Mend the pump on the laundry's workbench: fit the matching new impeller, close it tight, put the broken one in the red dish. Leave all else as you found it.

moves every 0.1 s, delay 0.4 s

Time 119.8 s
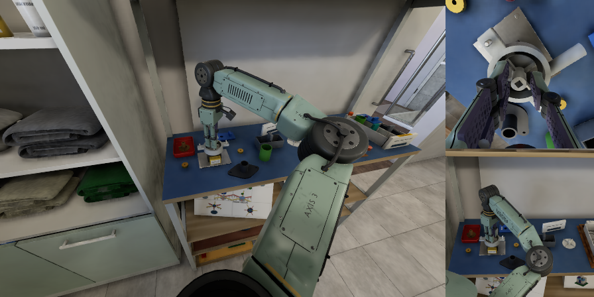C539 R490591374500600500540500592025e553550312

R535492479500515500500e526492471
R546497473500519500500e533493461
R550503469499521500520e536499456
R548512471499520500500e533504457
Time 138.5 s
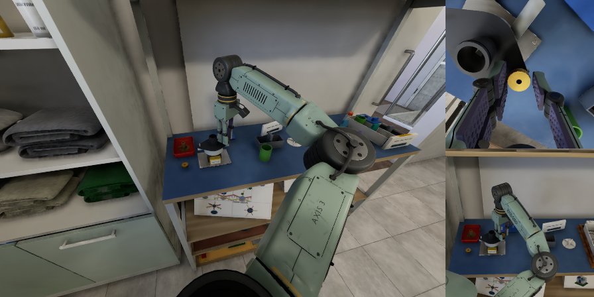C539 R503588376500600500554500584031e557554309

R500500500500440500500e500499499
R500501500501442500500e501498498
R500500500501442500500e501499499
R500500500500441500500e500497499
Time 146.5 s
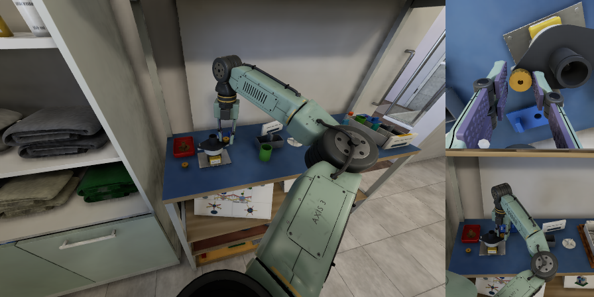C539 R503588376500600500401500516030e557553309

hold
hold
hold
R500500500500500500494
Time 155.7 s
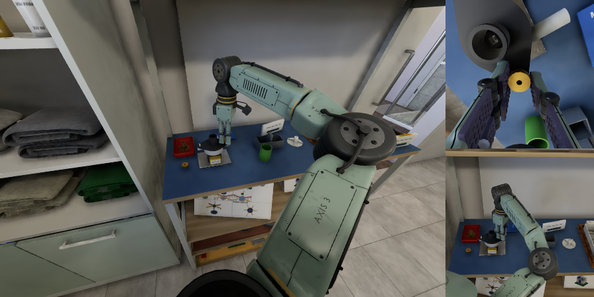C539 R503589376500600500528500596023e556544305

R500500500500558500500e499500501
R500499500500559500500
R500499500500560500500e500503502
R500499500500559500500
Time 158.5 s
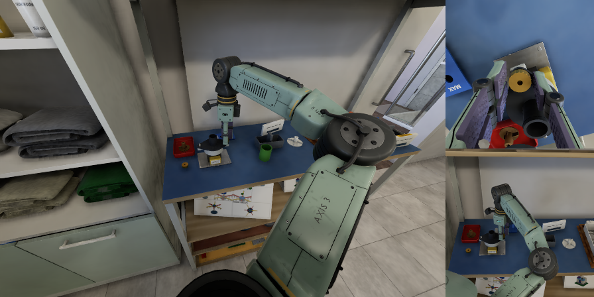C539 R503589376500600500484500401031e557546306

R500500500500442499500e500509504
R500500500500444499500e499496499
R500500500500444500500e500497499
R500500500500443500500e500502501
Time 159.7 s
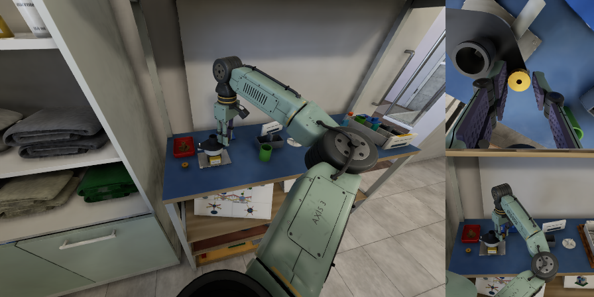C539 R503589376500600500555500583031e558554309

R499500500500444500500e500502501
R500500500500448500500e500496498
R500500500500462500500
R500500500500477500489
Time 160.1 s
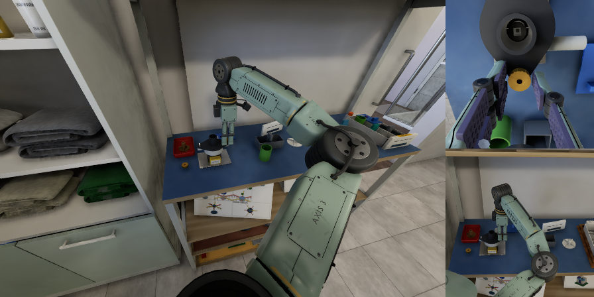C539 R503589376500600500471500596031e558553309

R500500500500490500500
hold
hold
R500500500500500500500
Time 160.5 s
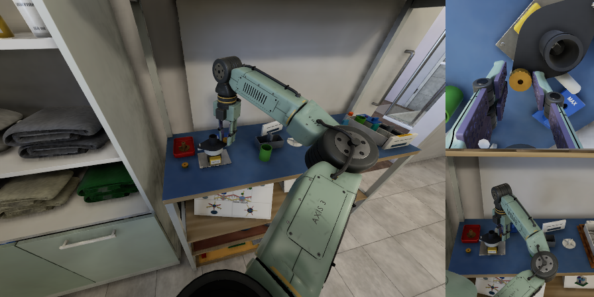C539 R503589376500600500417500556031e557554309

R500500500500500500494
R500500499500509500500e500495498
R500500499500531500500
R500500499500550500500e500488494
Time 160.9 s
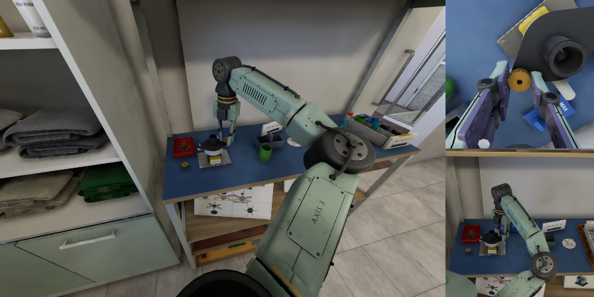C539 R503589376500600500410500543024e557555310

R500500500500556500500
R500500500500557500500e498485494
R500500500500558500500
R500500500500557500500e497484493
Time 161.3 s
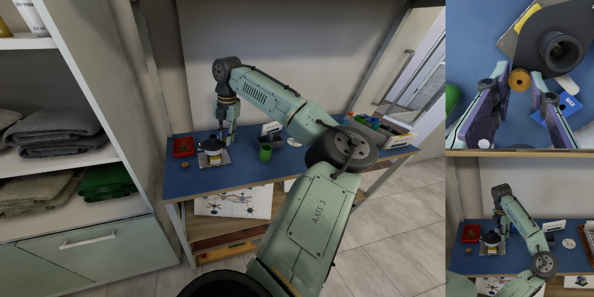C539 R503589376500600500421500561024e557553309

R500500500500556500500e499493497
R500500500500557500500
R500500500500557500500e500500500
R500500500500557500500e500502501
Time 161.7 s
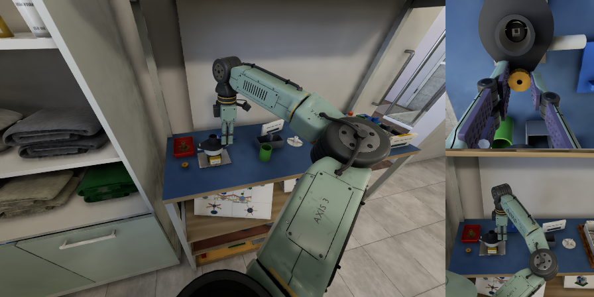C539 R503589377500600500495500600024e557547307

R500500500500557500500
R500500500500557500500e500501501
R500500500500557500500
R500500501500556500500e500501501
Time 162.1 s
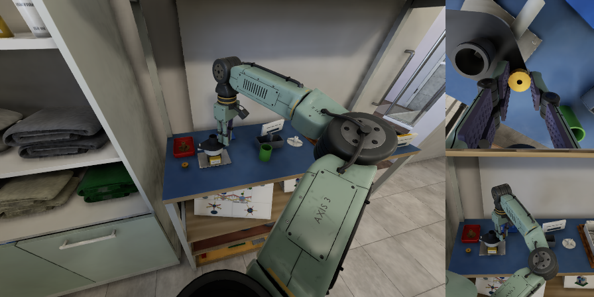C539 R503589376500600500565500576024e556545305

R500500501500558500500
R500500501500558500500e500501501
R500500501500556500500
R500500501500556500500e499498499
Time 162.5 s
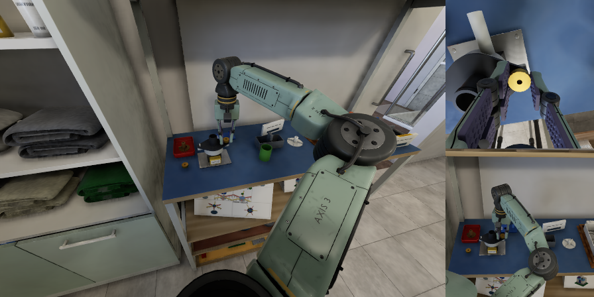C539 R503589376500600500599500489024e556545305

R501500500500557500500e500502501
R501500500500558500500
R501500500500557500500
R501500500500553500500e496486495
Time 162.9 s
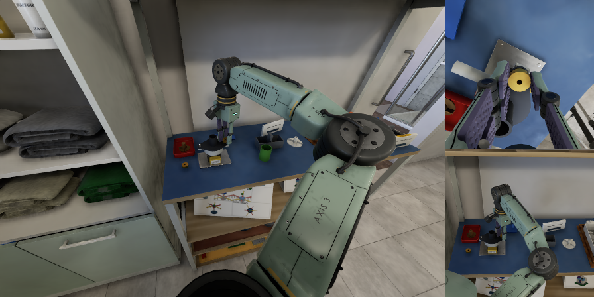C539 R503589376500600500555500417024e556545305

R501500500500539500500
R501500500500524500500
R501500500500510500500
hold
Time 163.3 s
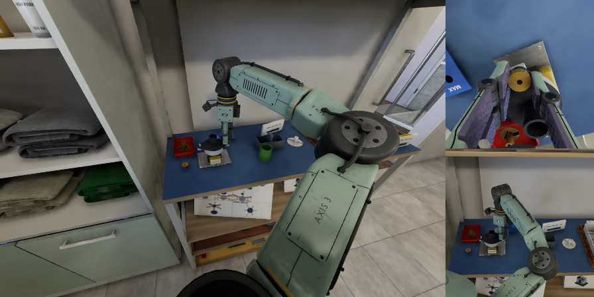C539 R503589376500600500473500404024e556543305

hold
R501500500500500500510
R501500500500500500506
hold
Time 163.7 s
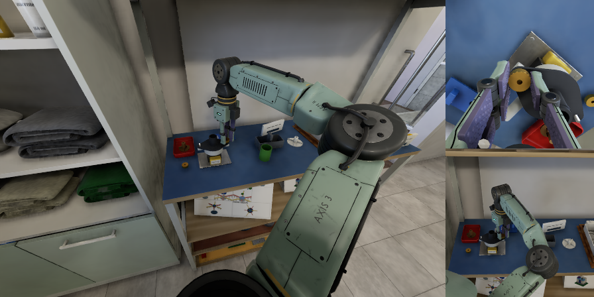C539 R503589376500600500437500422024e555540303

hold
R500499500499490500500
R500500500500469500500e501507504
R500501500500451500500
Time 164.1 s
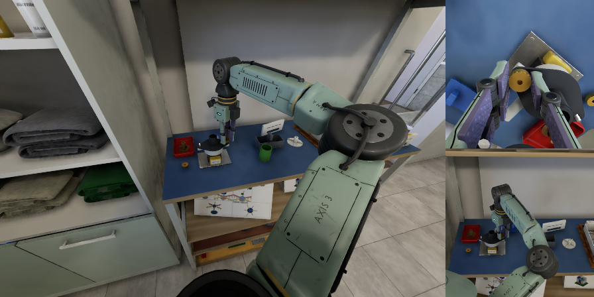C539 R503589376500600500436500423025e555540303

R500500500500445499500e503514506
R499500500500444500500
R500500500500443500500e503514506
R500500500500443500500
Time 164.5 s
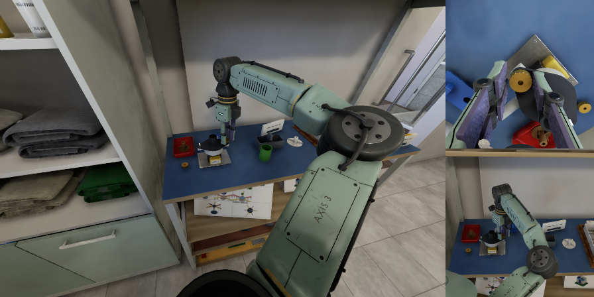C539 R503589376500600500455500411030e556541304

R500500500500444500500e501512505
R500501500500450500500
R499500500500462500500
R499500500500477499484
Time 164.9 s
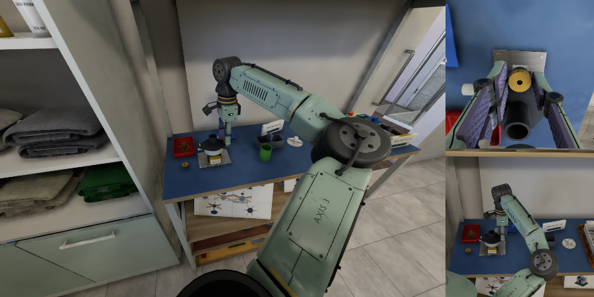C539 R503589376500600500537500407030e557548307

R500500500500489500500
R500500500500497500500
R500500500
hold
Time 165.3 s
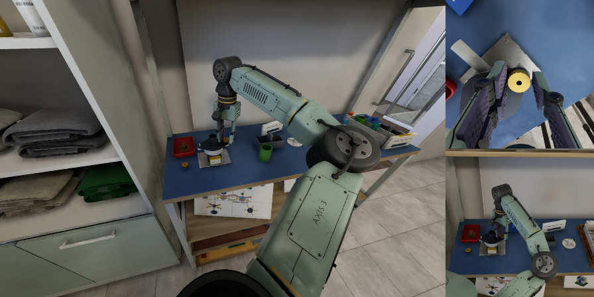C539 R503589376500600500590500456030e558553309

hold
hold
hold
R500500500500509500500e500495498
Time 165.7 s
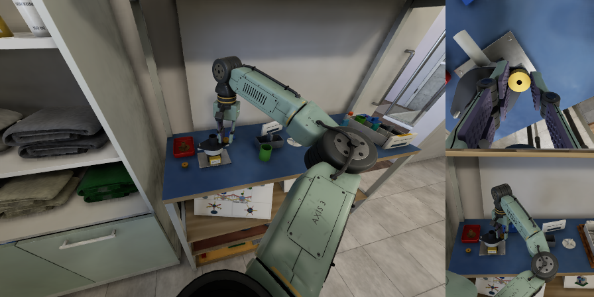C539 R503589376500600500594500465024e557554309

R500500500500529500500
R500500500500546500500e499488496
R500500500500551500500
R500500500500550500500e498487495
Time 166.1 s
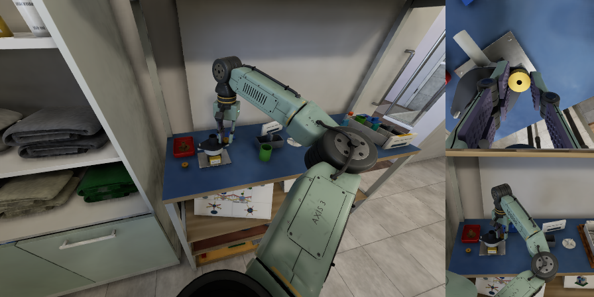C539 R503589376500600500594500465023e558554309

R500500500500543500500
R500500500500535500500
R500500500500529500500
R500500500500526500500e498491497
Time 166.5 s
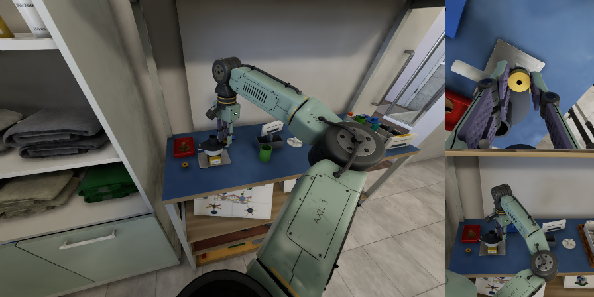C539 R503589376500600500558500419023e557550308

R500500501500522500500
R500500501500517500500
R500500500500509500500
hold
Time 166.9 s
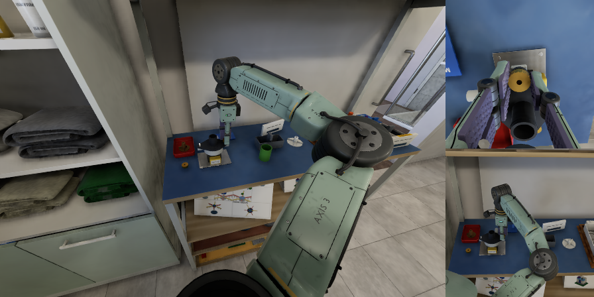C539 R503589376500600500507500400024e557546306

hold
R500500500500501500510
R500500500500501500507
hold
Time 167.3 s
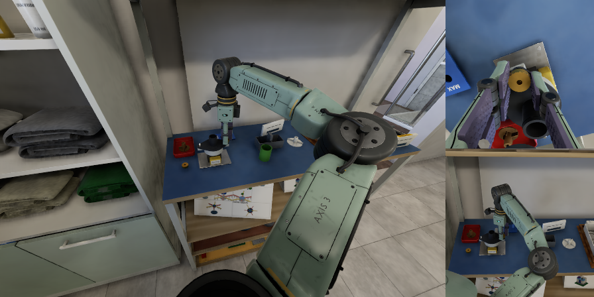C539 R503589376500600500485500401024e556544305

hold
R500496500500499500500
R500487500500496500500
R497478499500488500500
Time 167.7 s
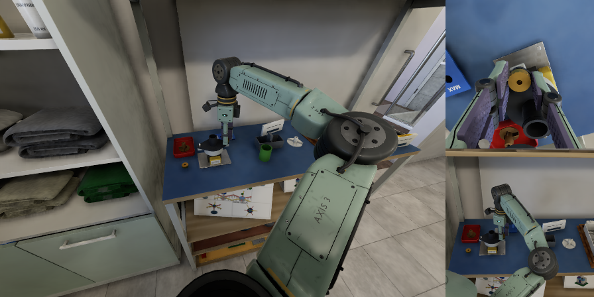C539 R503589376500600500484500401030e556544305

R490471497500471500500e491493503
R482471493500457500500e488494507
R471478489500452500500e486499511
R464488487500451500500e486504514
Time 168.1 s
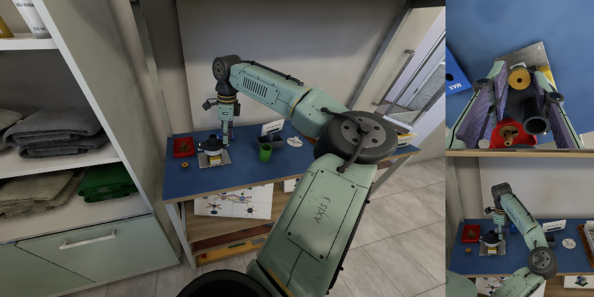C539 R503587376500600500486500401031e556544305

R460496486500449500500e485507516
R459500486500449500500e484508517
R459501485500450500500e481509518
R461503485500450500500e481511518
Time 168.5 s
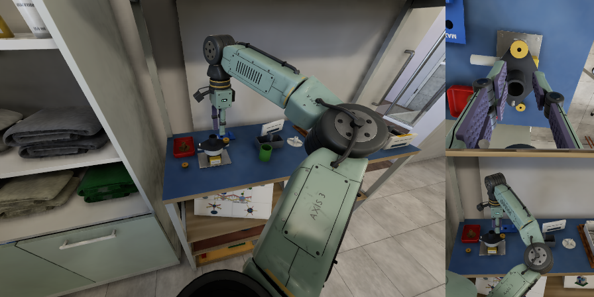C539 R495575374500600500541500409031e551541308

R462510486500450500500e482515518
R467519488500450500500e485516516
R477530492500451500500e494511508
R486538495500450500506e500515506
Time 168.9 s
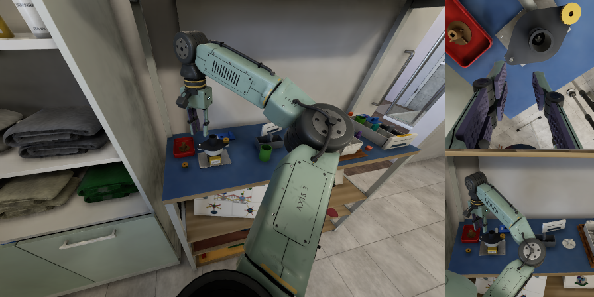C539 R477574367500600500593500463031e544545315

R494539498500451500500e505515503
R498538499499455501500e507516502
R501529500499466501500e507516502
R501518500500479500500
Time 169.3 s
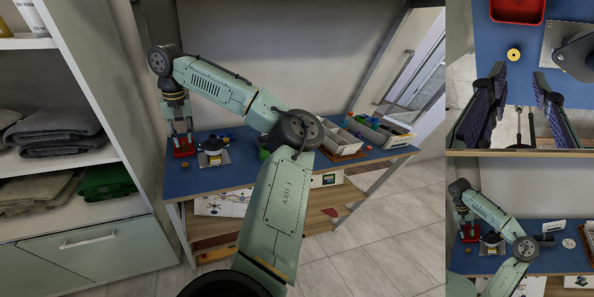C539 R464580362500600500595500530031e538551322

R500508500501490500500
R500501500500497500500
R500499500
hold
